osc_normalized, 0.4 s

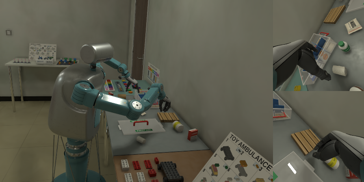R 600 116 892, -9 17 -98, 88 48 0, 8, tips 15 35 124, 21 58 126, 4 59 125. L 372 483 905, 0 13 -99, -99 11 1, 65, tips 15 7 124, 16 -101 125, 6 -44 74. Base. Camera 376 -1345 1482, 2 95 -30, 100 0 7

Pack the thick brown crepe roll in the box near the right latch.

[0.000, 0.000, 0.000, 0.000, 0.000, 0.000, 0.83, 0.000, 0.000, 0.000, 0.000, 0.000, 0.000, 0.000, 0.000, 0.000, -0.335, 0.422, -0.112, 0.067, -0.007, 0.255, -0.35, 0.000, 0.000, 0.000, 0.000, 0.000, 0.000, 0.000, 0.000, 0.000, 0.000, 0.000, 0.000]
